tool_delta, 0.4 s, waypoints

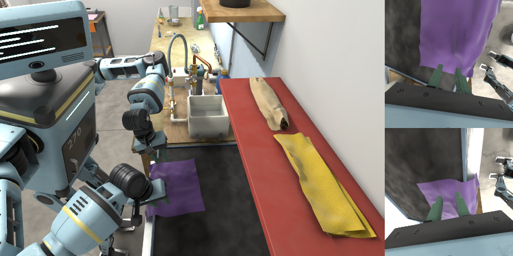R -102 675 379, 31 93 22, -94 34 -11, 30. L -118 672 563, 32 95 -2, -94 32 -7, 30. Base. Camera 746, 0 67 74, 100 0 0

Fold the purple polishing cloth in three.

R502457536497502505500 L495462533498495502500
